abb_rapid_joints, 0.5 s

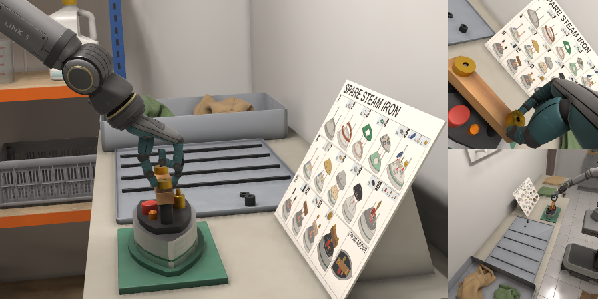R joints 33 13 22 117 16 16 -29, 508 -56 152, 0 0 -100, 100 5 0, 10, tips 12 23 104, 13 55 105, 5 38 53. Torso joints 539. Base. Camera 453 -1154 467, 14 96 -24, 99 -15 -4
MoveAbsJ [32.8,13.0,22.3,116.9,15.7,15.7,-29.4], vmax, fine, tool0;
g_MoveTo 10.4;
Set_thumb [12.5,23.2,104.1];
Set_index [12.7,54.7,104.9];
Set_middle [5.5,37.8,52.7];
Set_torso [539.3];
Set_base [0.0,0.0,0.0];

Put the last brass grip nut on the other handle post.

MoveAbsJ [-12.1,12.0,-17.4,118.0,-27.5,17.1,43.0], vmax, fine, tool0;
g_MoveTo 0.0;
Set_thumb [15.9,36.6,100.3];
Set_index [14.4,43.0,101.6];
Set_middle [5.4,37.9,53.1];
